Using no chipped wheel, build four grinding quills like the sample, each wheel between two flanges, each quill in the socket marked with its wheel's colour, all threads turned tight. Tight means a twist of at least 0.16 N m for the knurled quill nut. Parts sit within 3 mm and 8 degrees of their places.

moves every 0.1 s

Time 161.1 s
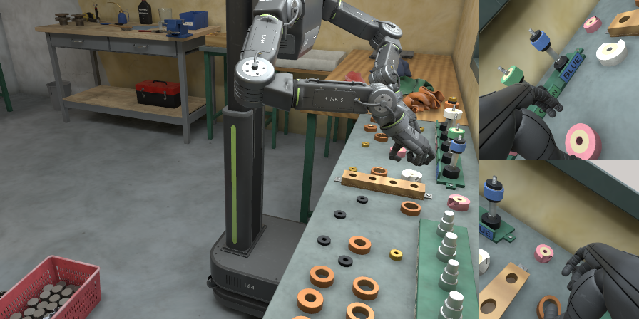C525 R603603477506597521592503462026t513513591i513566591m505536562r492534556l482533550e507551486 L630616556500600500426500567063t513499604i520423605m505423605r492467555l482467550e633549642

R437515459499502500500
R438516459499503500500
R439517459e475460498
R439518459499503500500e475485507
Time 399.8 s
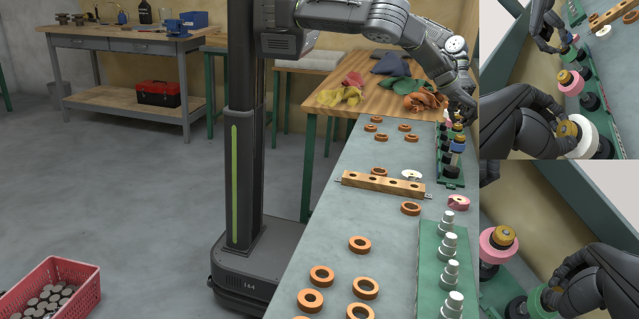C525 R664597539500600500598500481006t521532602i519547603m505554604r492536547l482535543e584518505 L683597585500600499498501600017t516476604i520444605m503448605r492465547l482465543e638530662

Rt496510497i499497499m500493497l500500501 Lt496492498i499505499m501503499
R497499498500498500500t494499500i500505500m500499499r500499503l500499503 Lt501500500i499500500m500499500r500501500l500501500
R497499498500491500500t492488502i501513501m500506500r500498507l500499504 Lt500501500i499499500l500501500
R497499498500481500500t492485503i501514502m500507501l500499504 Lt500501500i499498500m500498500
R497500498500469501500t491484502m500507501 L497493499t500502500i500498500m500498500
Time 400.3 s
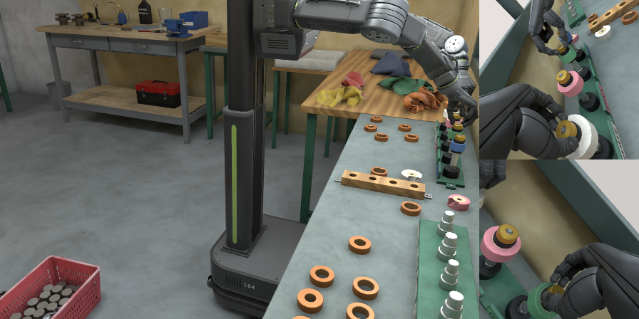C525 R663597539500600500599500488021t516524604i520557605m505559605r492534553l482534546e584518504 L683597585500600499498501600021t517477604i519442606m503445605r492466547l482466543e638530662

R498500499500460501500t494490501m500503501 L497484500t500504500i500496500m500497500
R499499499500456500500t499497500i500501500m500501500r500500502l501499503e494504494 L494478505501496500500t498509500i500494500m501491500r500500503l501501502
R500497500501457499500t501501500 L489478513501491500500t497507500i500495500r500501503l501501504
R500497500501467498500 L483481521500484500500t496505500m502494500r500501506
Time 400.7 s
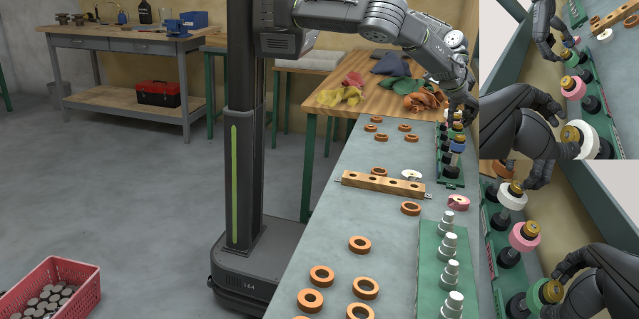C525 R663597538498600499595502531033t512516605i520561605m505562605r492533556l482533549e582518502 L681592586500600500495500600035t516484604i519436606m504438605r492466549l482467545e638526665

R499498501501479498500 L477484527500480500500t497501500i501500500
L473485531500477500500l500500501e490469542
R499499501 L470487533500475500500r500500502l500500501e487468539
L469488533499475500500l500500501
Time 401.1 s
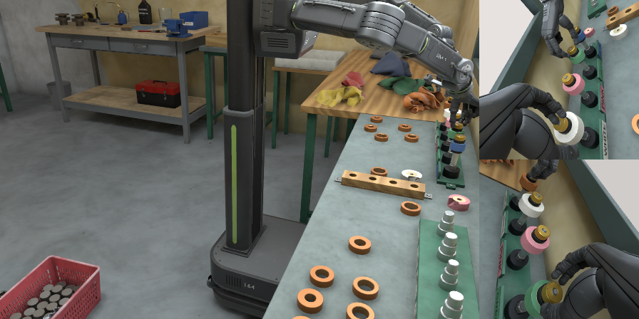C525 R663597538500600500588500548032t513517605i520561605m505562605r492534556l482533550e580522501 L674587595501600501472499596037t513485604i520436606m505436605r492467554l482467547e635517678

L469490533499475501500l500500501
L469491532499475501500r499499501l500500501
L470492532500474501500l500500501
L471493533500474500500l500500501
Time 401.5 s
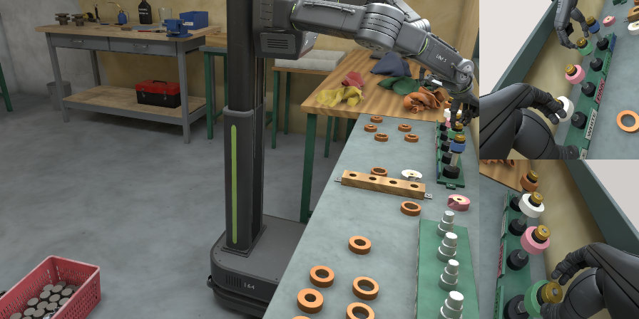C525 R664597538500600500588500548032t513517605i520561605m505562605r492534556l482533550e580522500 L665585605500600500447500585037t513485604i520436606m505436605r492466555l482467548e629513691

L472494533500474500500l500500501
L472495533499474500500
L472497532499474500500
L471499533500474500500
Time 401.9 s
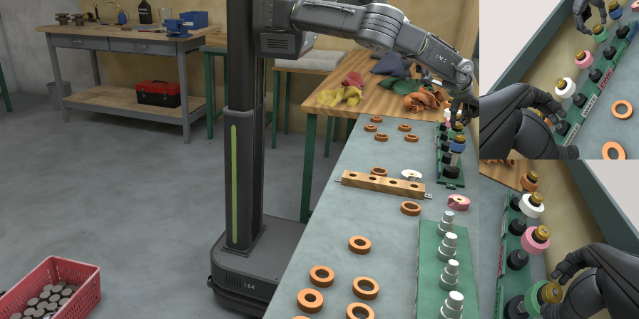C525 R664597538500600500588500548032t513517605i520561605m505562605r492534556l482533550e580523500 L656583616500600500426500567037t513485604i520436606m505436605r491466555l482467549e621516701

L471500532500474500500l501500501
L473501530500476500500
L476501527500479500500
L483501519500485500500
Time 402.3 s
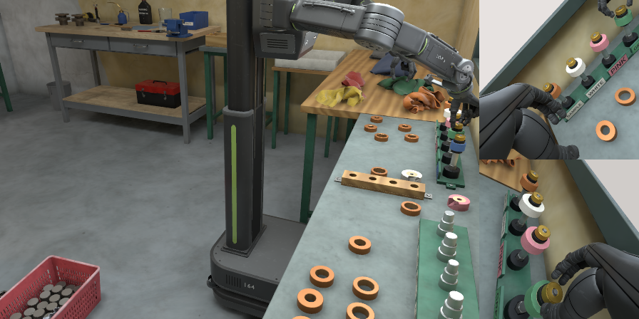C525 R664597538500600500588500548032t513517605i520561605m505562605r492534556l482533550e580523501 L647584625501600499411501545037t513485604i520436606m505436605r491466555l482467550e614519708

L490500511
hold
L497500501501499501500
hold
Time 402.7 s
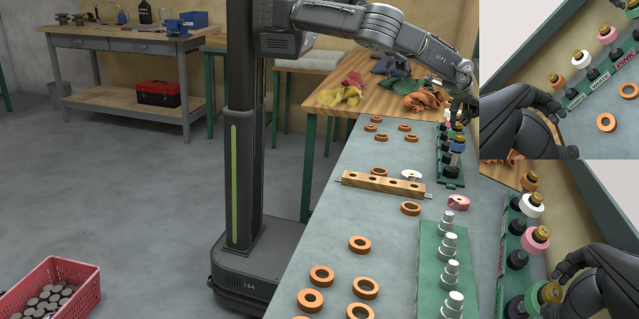C525 R664597538500600500588500548032t513517605i520561605m505562605r492534556l482533550e581523501 L645584628501600499407501538037t513485604i520436606m505436605r491466555l482467550e612519710

R498499500
Rt500501500i500499500m500499500
Rt500505500i500495500m500495500 L499499500
R498499499500501500500
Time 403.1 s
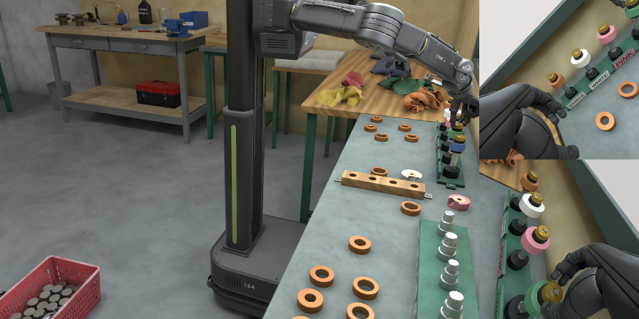C525 R663597538500600500588500548027t513519605i520559605m505559605r492534556l482533550e580523501 L645584628500600500407500538037t513485604i520436606m505436605r491466555l482467550e612519710

Rt500505500i500495500m500495500
Rt500505500i500495500m500495500
R498499499500501500500t500501500i500497500m500497500
Rt501515496i499493498m500493497r500500498l500500499
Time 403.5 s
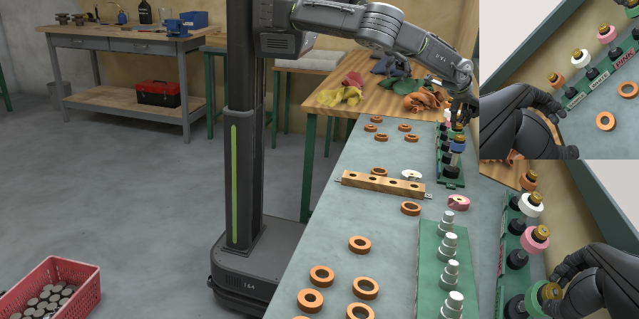C525 R663597538500600500588500547021t513521605i520555606m505556606r492534556l482533550e580522500 L645584628500600500407500538037t513485604i520436606m505436605r491466555l482467550e612519710

R498500499500507500500t503528489i498487495m499488494r500500497l500500498
R498500499500515500500t503532486i498486494m499486493
R498500500499526500500i498485494m499485493r500500497l501500498e506484506 Le501500498
R498500500500535500500i498486495m500484493l501500498
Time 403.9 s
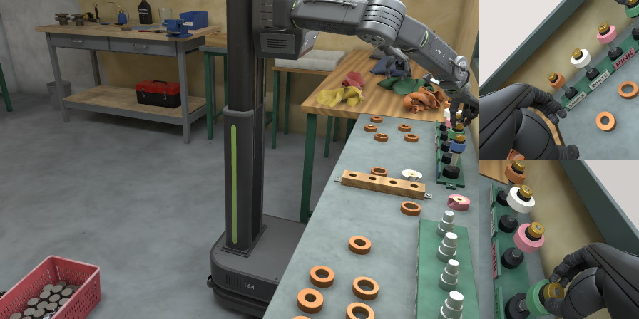C525 R663597538499600499595501532017t511525604i520552605m505556605r492533553l483533548e581519501 L645584628500600500407500538037t513485604i520436606m505436605r491466555l482467550e612519710

R499499500500543500500t505528488r500500498
R499499499500547499500t507527489i497488496r500500498l500500498
R500498499500540498500t509525490i498490497m498485494r500500498l500500498
Rt511522492i498492498m498487495r500500498
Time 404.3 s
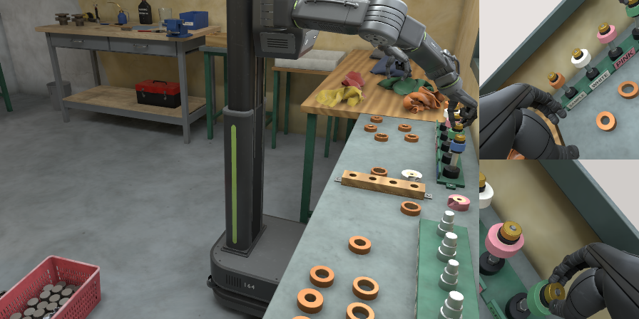C525 R663597538499600500599501487016t505525603i521551605m506557605r492533550l483533545e583519503 L645584628500600500407500538037t513485604i520436606m505436605r491466555l482467550e612519710

Rt513518494i498494498m498488496r500500498l500500498
R499499498500505499500t515516495i498496498m499489496
Rt514513497i498497499m499490497r499501498l500501499
Rt513512497m499489496
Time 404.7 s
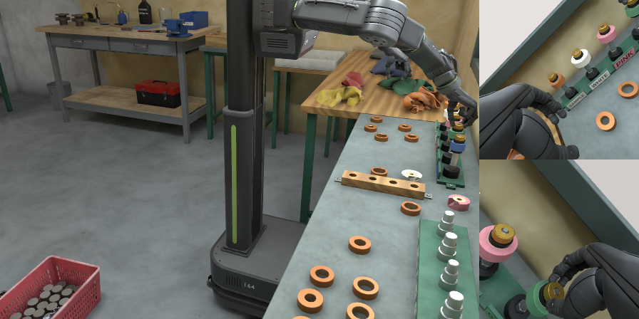C525 R663597538501600500598499481017t513525604i521552605m506557606r492534548l482533544e583520504 L645584628500600500407500538037t513485604i520436606m505436605r491466555l482467550e612519710

Rt511514496i498494498
Rt505514496r500501500
R498499499500499500500t498504499i500499500m500496499
R498499498500498500500t495497501i501502501m500501501r500499500
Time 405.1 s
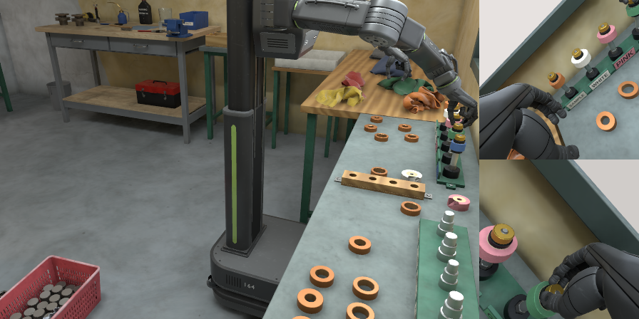C525 R663597538501600500598499481014t519527604i520551605m505556606r492535548l482534544e583520504 L645584628500600500407500538037t513485604i520436606m505436605r491466555l482467550e612519710

R498499498500489500500t495496500i501503500m500502500r500499500
R498500498500476501500t496496500i500503500m500503500
R497500498500464501500t497497500i500504500m500503500
R498500499500457501500t498496500i500505500m500504500
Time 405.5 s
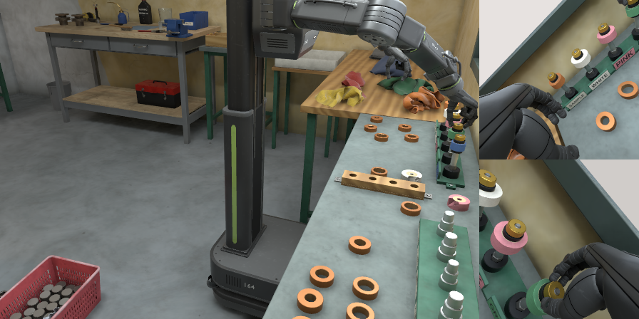C525 R663597538499600499600501506023t515522604i521556605m505559606r492534548l482534544e582519502 L645584628500600500408500538037t513485604i520436606m505436605r491466555l482467550e612519710

R499498499501458499500t498495500i500507500m500504499r500500503l500499503
R500497499501469498500i499506500m500502499
Ri499503500r500500506
R500498500m500499500r500501504l500500504
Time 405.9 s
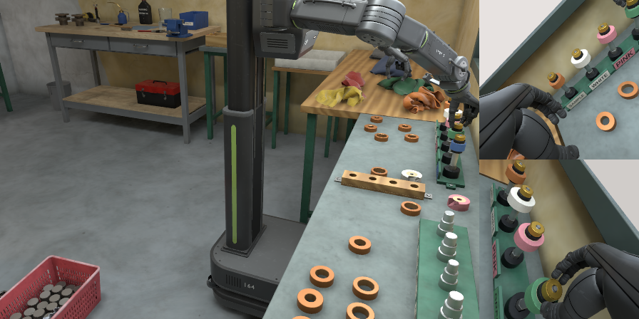C525 R663597537500600500593500537031t513518604i520561605m505562605r492533552l482533547e581519501 L645584628500600500407500538037t513485604i520436606m505436605r491466555l482467550e612519710

Rt499499500
Rr500500502
hold
Rt500503500i500498500m500497500
Rt500504500i500493500m500495500
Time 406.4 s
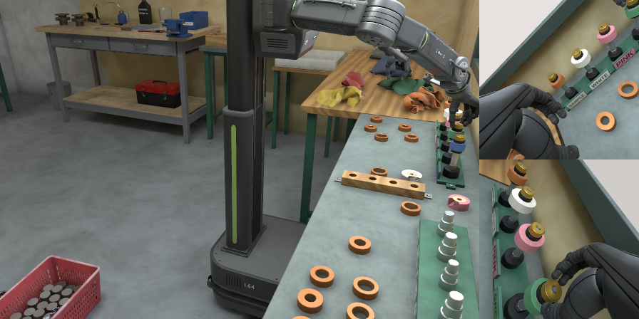C525 R663597538500600500592500538029t513518604i520560605m505560605r492533555l482533550e581519501 L645584628500600500407500538037t513485604i520436606m505436605r491466555l482467550e612519710

Ri500496500m500495500e502497502
Rt500503500i500496500m500495500 Le503497498
R499499500500501500500t500503500i500496500m500495500
Rt500501500
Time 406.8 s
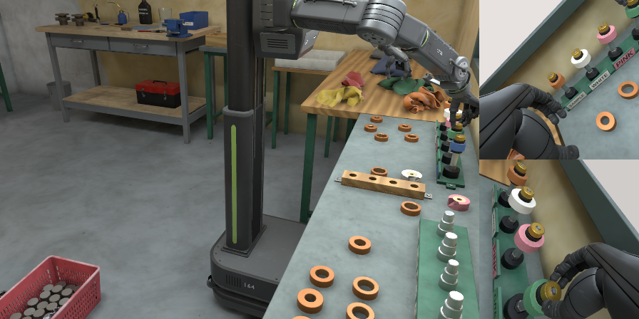C525 R663597538500600500593500538022t513521604i520555605m505555606r492533555l482533550e581518501 L645584628500600500407500538037t513485604i520436606m505436605r491466555l482467550e612519710

R498500499500503500500t500506499i500498500m500497499
R498500500500510500500t502521494i499493498m499491496r500501498l501500499
R498500500500519500500t504533486i498487495m499486493r500500497l501500498
R498499500500531500500t504534484i498484493m499484491
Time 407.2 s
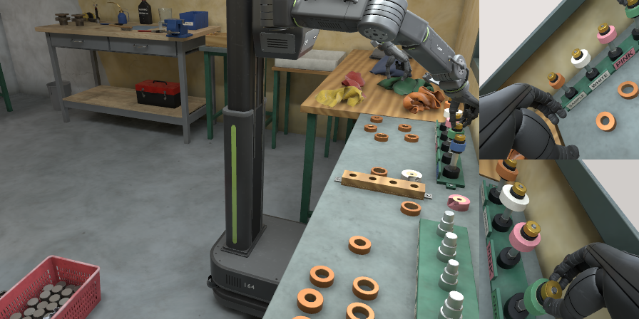C525 R663597538500600500597500526018t513524604i520555605m505554605r492534553l482533548e582516502 L645584628500600500407500538037t513485604i520436606m505436605r491466555l482467550e612518710

R498499501500539500500t504533484i497482493m500482491r500500498l500500498
R499499500500546499500t504531486r500500498l500500498
R500498500500545498500t506529486i497484494r500500498
R499499500500533498500t508528488i497486495m496483492r500500498l500500498
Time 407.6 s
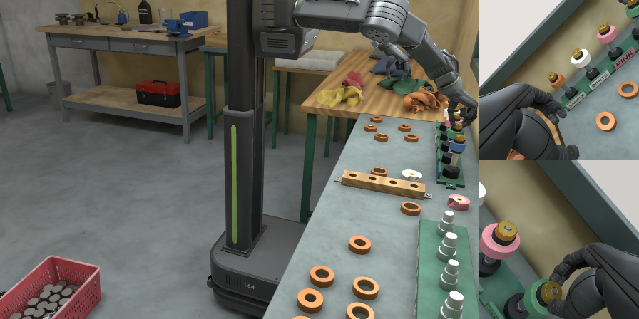C525 R663597538500600500598500481017t506525603i521553605m510555605r492534551l482533546e584517504 L645584628500600500407500538037t513485604i520436606m505436605r491466555l482467550e612518710

R499498500500519499500t511524491i498489496m495485494r500500498
Rt513520493i498491497m495487495r500500498l500501498
Rt514517495i498492498m498488496r500501498
Rt513515495i498493498m499491496l500501498
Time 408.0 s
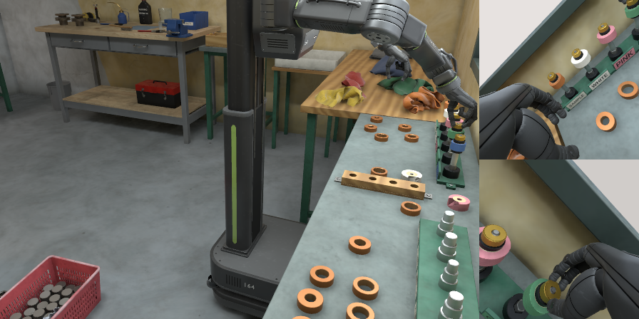C525 R663597537500600500595500470016t508525604i521554605m505552605r492534549l482534544e585518505 L645584628500600500407500538037t513485604i520436606m505436605r491466555l482467550e612518710

Rt512514496m500493497
Rt508510498i498494499m500496499 Lt500503500i500497500m500497500
Rt502503500i500498500m500499500l500500501 Lt500509500i500491500m500491500
R498499501t499500500i501500500m500501500 Lt500514500i500486500m500486500
Rt499499500i500501500m500501500 Lt500517500i500484500m500483500
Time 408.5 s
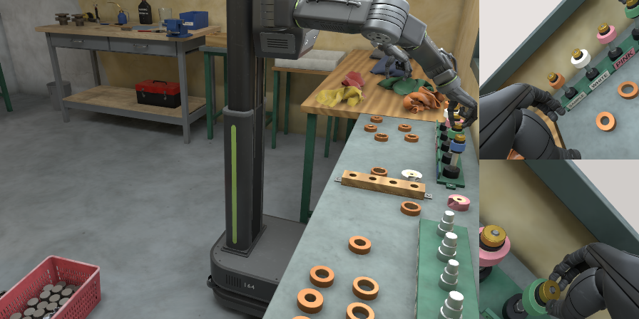C525 R663597537500600500595500470018t508523604i521555606m505553606r492534548l482534544e585518505 L645584628500600500407500538052t513492604i520428606m505428606r491466555l482467550e612518710

R498498501t500498499i500502499m500502499 Lt500518499i500485499m500482500
R498489500t501498500i499502500m500502500
R494479502t502494500i500506500m500507500r500500502l500500501 Li500493499
R479472508t503490501i499511500m500513500r500498503e492479491
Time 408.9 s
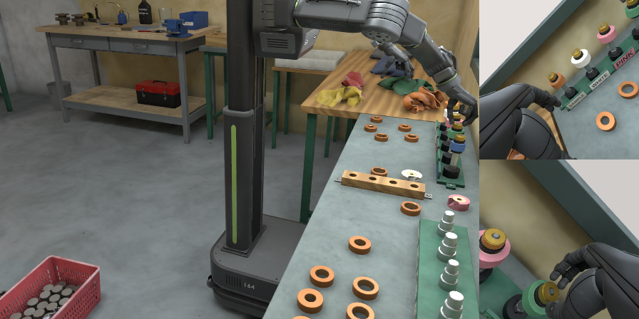C525 R663594538500600500595500470024t509521604i521558605m505556605r492534548l482534544e584517505 L645584628500600500407500538081t513510603i520413605m505411606r491466555l482467550e612518710

R462470515t503485501i499515500m500517500r500499505l501498503e486474486
R446472522t503483501i499517500m500518500r500499503l501498503
R437475526t502482500i500518500m500517500
R433480527t501482499i500516499m500517500r500500502e483484486
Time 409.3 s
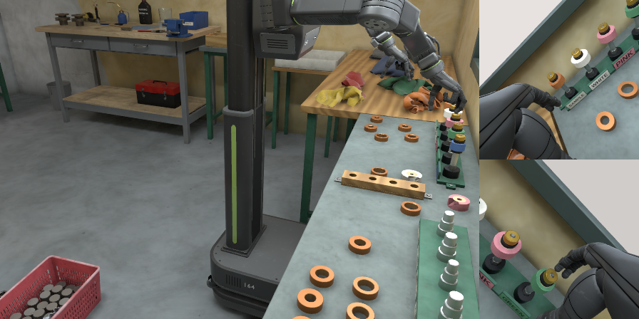C525 R650586544501600500595499470063t512502605i520578606m505577606r492533553l482532547e579510500 L645584628500600500407500538081t513510603i520413605m505410606r491466555l482467550e612519710

R436485527t501487498m500512500l500500502
R445490522i500505499
R458494517
R474497510r499501501
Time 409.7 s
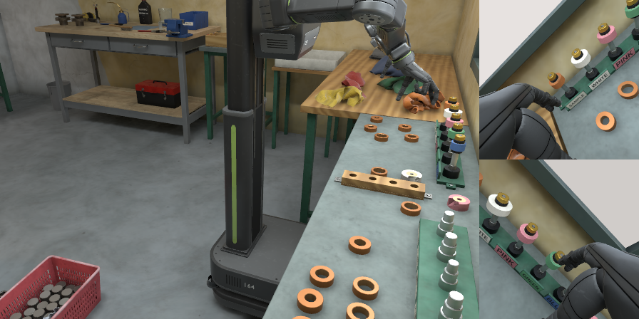C525 R632582551501600500595499470080t513490603i520589604m505589606r492533554l482532549e576507496 L645584628500600500407500538081t513510603i520413605m505410606r491466555l482467550e612519710

Rl500500501
hold
hold
R498499500
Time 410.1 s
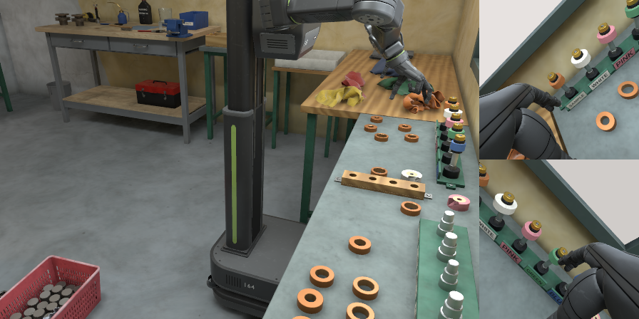C525 R629581552500600500595500470080t513489603i520589604m505589606r491534555l482532550e575507496 L645584628500600500407500538081t513510603i520413605m505410606r491466555l482467550e612519710

hold
hold
hold
L498499499
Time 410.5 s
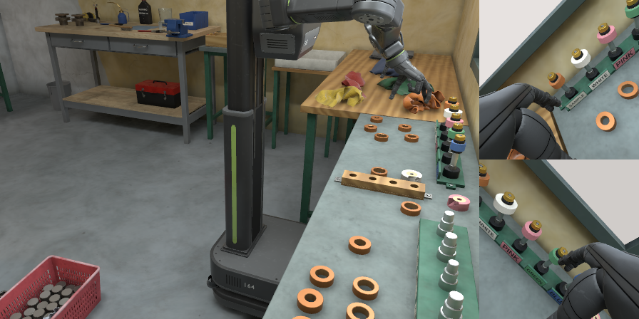C525 R629581552500600500595500470080t513489603i520589604m505589606r491534555l482532550e575507496 L645584628500600500407500538081t513510603i520413605m505410606r491466555l482467550e612519710

hold
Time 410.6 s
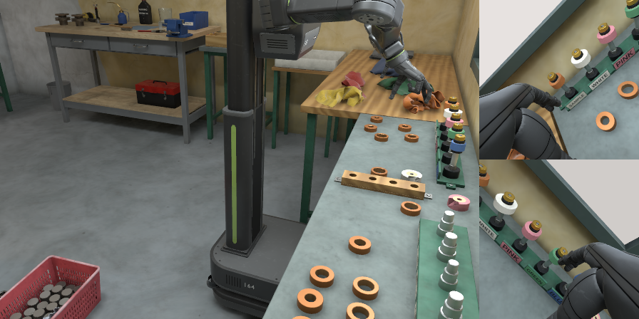C525 R629581552500600500595500470080t513489603i520589604m505589606r491534555l482532550e575507496 L645584628500600500407500538081t513510603i520413605m505410606r491466555l482467550e612519710

hold
L499499499
hold
hold
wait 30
done
